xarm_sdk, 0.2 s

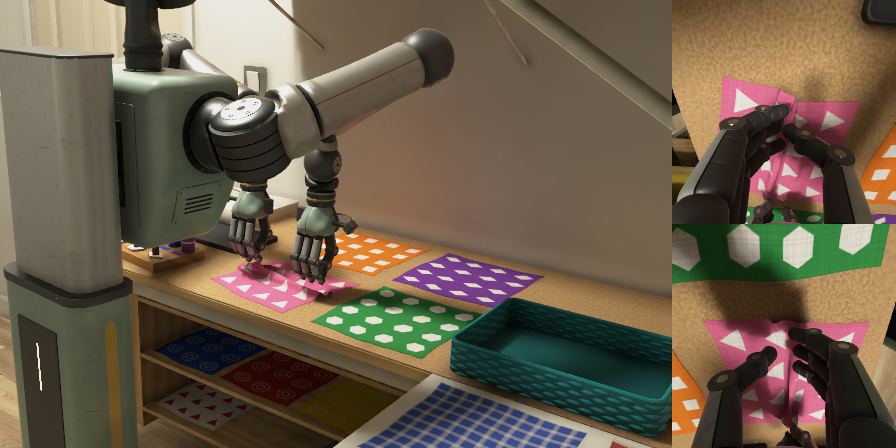R 398 -97 828, -4 0 -100, -100 -4 4, 17, tips 0 -17 145, 23 14 147, 0 18 148, -23 17 147. L 389 87 829, -3 0 -100, 100 3 -3, 1, tips 0 8 141, 23 -4 145, 0 -11 147, -23 -4 145. Base. Camera -742 -1072 1373, 74 61 -28, 64 -77 3
right.set_servo_cartesian([397.7, -96.7, 828.0, 177.8, 0.2, -87.9])
right.set_gripper_position(118)
right.move_thumb(0.0, -17.2, 144.9)
right.move_index(23.0, 14.0, 147.0)
right.move_middle(0.0, 18.0, 147.7)
right.move_ring(-23.0, 16.5, 147.1)
left.set_servo_cartesian([389.2, 86.6, 829.3, -178.4, 0.0, 91.9])
left.set_gripper_position(5)
left.move_thumb(0.0, 7.6, 141.4)
left.move_index(23.0, -3.9, 145.0)
left.move_middle(0.0, -10.8, 147.3)
left.move_ring(-23.0, -3.8, 144.7)
base.move(0.0, 0.0, 0.0)

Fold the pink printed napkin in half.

right.set_servo_cartesian([395.6, -95.5, 824.2, 178.3, 0.3, -88.5])
right.set_gripper_position(342)
right.move_thumb(0.0, -36.7, 144.3)
right.move_index(23.0, 33.3, 146.3)
right.move_middle(0.0, 32.8, 147.0)
right.move_ring(-23.0, 32.4, 146.2)
left.set_servo_cartesian([390.2, 86.4, 825.5, -178.7, -0.3, 91.5])
left.set_gripper_position(214)
left.move_thumb(0.0, 27.2, 144.9)
left.move_index(23.0, -22.6, 146.7)
left.move_middle(0.0, -24.4, 146.7)
left.move_ring(-23.0, -23.3, 146.4)
